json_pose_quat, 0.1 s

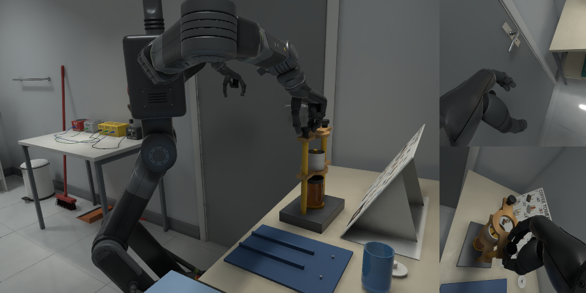R 399 -264 307, 0 -1 -100, 92 38 -1, 35, tips 14 22 125, 23 72 126, 6 72 126, -10 40 65, -21 39 59. L 324 426 345, 0 0 -100, -100 -10 0, 70, tips 15 -4 124, 24 -89 126, 6 -90 126, -10 -40 66, -22 -39 59. Base. Camera 41 -1089 503, 12 96 -27, 99 -14 -5
{"right": {"position": [0.399, -0.264, 0.307], "rotation": [0.001, 0.555, 0.832, -0.005], "gripper": 0.035, "thumb": [0.014, 0.022, 0.125], "index": [0.023, 0.072, 0.126], "middle": [0.006, 0.072, 0.126], "ring": [-0.010, 0.040, 0.065], "little": [-0.021, 0.039, 0.059]}, "left": {"position": [0.324, 0.426, 0.345], "rotation": [0.001, -0.742, 0.671, -0.002], "gripper": 0.070, "thumb": [0.015, -0.004, 0.124], "index": [0.024, -0.089, 0.126], "middle": [0.006, -0.090, 0.126], "ring": [-0.010, -0.040, 0.066], "little": [-0.022, -0.039, 0.059]}, "base": [0.000, 0.000, 0.000]}

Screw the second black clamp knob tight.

{"right": {"position": [0.401, -0.264, 0.308], "rotation": [0.001, 0.399, 0.917, -0.001], "thumb": [0.014, 0.021, 0.125], "middle": [0.006, 0.072, 0.125], "ring": [-0.010, 0.039, 0.066]}, "left": {"rotation": [0.000, -0.742, 0.671, -0.002], "gripper": 0.071, "ring": [-0.010, -0.040, 0.065], "little": [-0.021, -0.039, 0.059]}}
